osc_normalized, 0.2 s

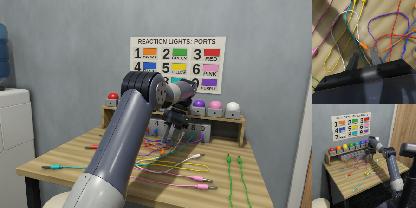R 574 -53 872, -30 23 -93, 56 83 3, 37. Base. Camera -175 -219 1175, 94 28 -20, 29 -96 3

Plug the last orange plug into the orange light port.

[-0.055, 0.063, -0.016, -0.040, -0.029, 0.301, 0.33, 0.000, 0.000, 0.000]
